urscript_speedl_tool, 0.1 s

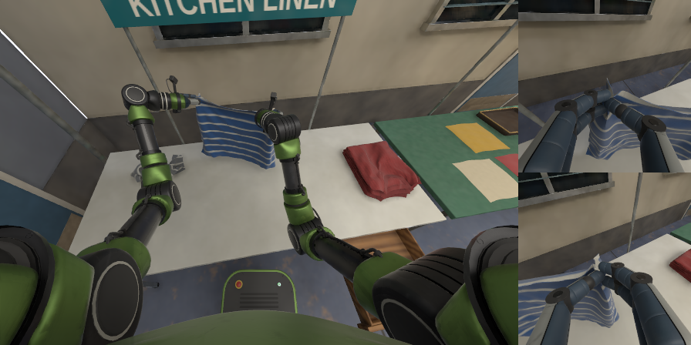R 60 439 593, 25 47 85, 96 0 -29, 0, tips 0 -8 144, 12 0 146, -12 2 146. L -286 440 698, 26 47 84, 96 0 -29, 0, tips 0 8 142, 12 0 145, -12 -2 146. Base. Head 0 55. Camera 1620, 0 82 57, 100 0 0

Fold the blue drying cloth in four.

speedl(in_tool([0.000, 0.000, 0.000, 0.00, 0.00, 0.00]), a=5) # right
rq_move(255) # right
set_thumb([0.000, 0.000, 0.000]) # right
set_index([0.000, 0.000, 0.000]) # right
set_middle([0.000, 0.000, 0.000]) # right
speedl(in_tool([0.000, 0.000, 0.000, 0.00, 0.00, 0.00]), a=5) # left
rq_move(255) # left
set_thumb([0.000, 0.000, 0.000]) # left
set_index([0.000, 0.000, 0.000]) # left
set_middle([0.000, 0.000, 0.000]) # left
set_base([0.000, 0.000, 0.00])
set_head([0.00, 0.00])
